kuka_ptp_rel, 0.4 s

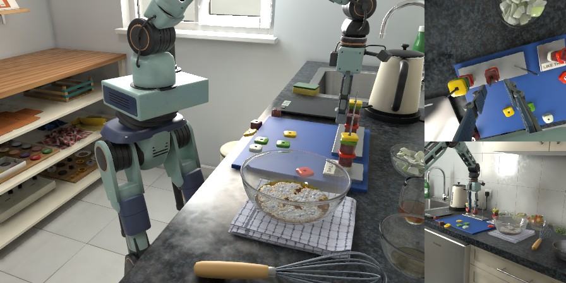R joints -15 41 26 86 -19 58 20, 506 295 98, 0 0 -100, 42 -91 0, 48. Torso joints 419. Base. Camera 966 -628 442, -67 62 -41, 68 73 0

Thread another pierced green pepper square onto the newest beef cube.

PTP_REL {A1 8.24, A2 -9.94, A3 1.65, A4 18.66, A5 1.15, A6 -8.92, A7 -6.42}
